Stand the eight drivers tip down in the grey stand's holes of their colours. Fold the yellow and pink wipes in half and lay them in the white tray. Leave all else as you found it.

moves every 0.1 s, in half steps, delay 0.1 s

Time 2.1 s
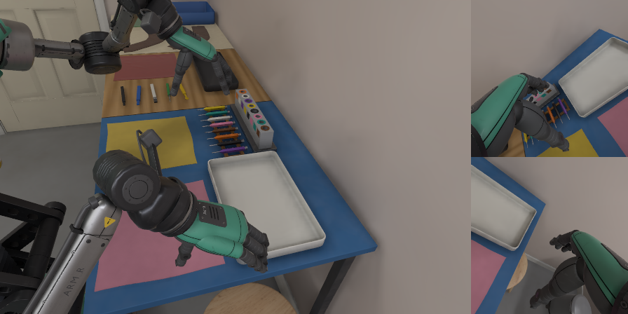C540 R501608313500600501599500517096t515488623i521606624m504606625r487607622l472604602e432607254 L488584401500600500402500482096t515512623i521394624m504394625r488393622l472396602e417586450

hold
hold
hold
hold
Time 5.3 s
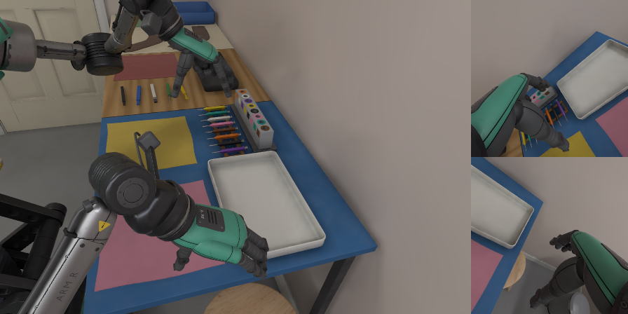C540 R501608314500600501599500517096t515488623i521606624m504606625r487607622l472604602e432607254 L487584402501600500402501482096t515512623i523394624m506394625r490460571l478462565e417586450

L499502502500498500500t500497501i501507501m500504500r500499496l501499496
L501506507502490501500t500491501i501513501m500509500e495488509
L503514515503482499500t500489501i500514501m500512500e493482514
L507522526505472498500t500488500i500512500m500512500e495490511
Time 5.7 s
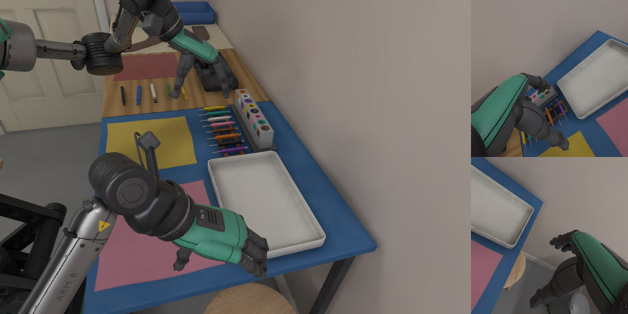C540 R501608314500600501599500517096t515488623i521606624m504606625r487607622l472604602e432607254 L487585403500600500403501478089t515506624i524405626m506400625r490460566l479461559e416584451

L507530530507466499500t500488500i500511500m500512500e498502504
L508532533507462499500t500488500i500511500m500512500
L509532531507462499500t500486500i500511500m500512500
L508532533507460499500t500488500i500512500m500512500
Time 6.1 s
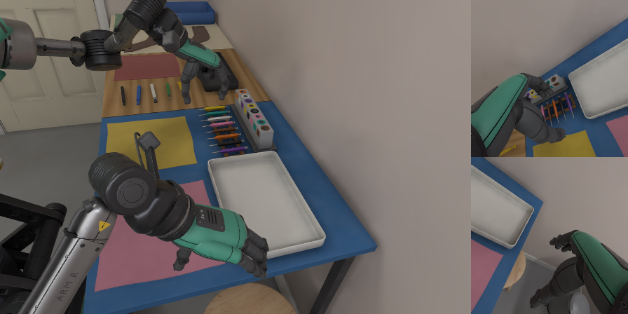C540 R501608314500600501599500517096t515488623i521606624m504606625r487607622l472604602e432607254 L489591410501600505411503454059t515492624i524419626m506415625r490460566l479461559e416585451

L508532533507462499500t500489500i500512500m500512500
L508532533506462501500t500490500i500512500m500512500e505498496
L509532531506462501500t500491500i500506500m500512500e506476505
L508532533507462499500t500491500i500505500m500505500e507458513
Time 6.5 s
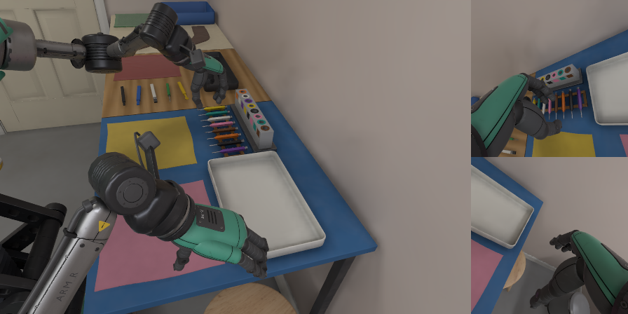C540 R501608314500600501599500517096t515488623i521606624m504606625r487607622l472604602e432607254 L491598417498600509427505432031t515478624i524434626m506430625r490460566l479461559e417584451

L509532534507462499500t500497500m500504500e508452511
L509530534505462498500t500496500e511452505
L509530534505460498500t500497499i500502499m500503499e513454500
L509532536507460499500t500499500i500500499m500501500e516462495
